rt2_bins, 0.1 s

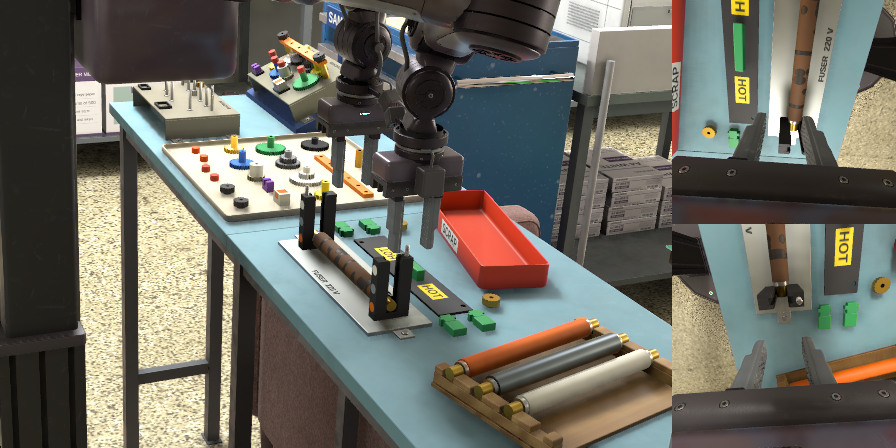R 355 -174 138, 0 0 -100, 100 -1 0, 38. L 380 60 142, 0 0 -100, -100 0 0, 38. Base. Camera -332 -1357 706, 41 83 -37, 91 -41 6

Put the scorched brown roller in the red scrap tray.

0 128 128 128 128 128 128 167 122 113 125 128 128 128 168 128 128 128
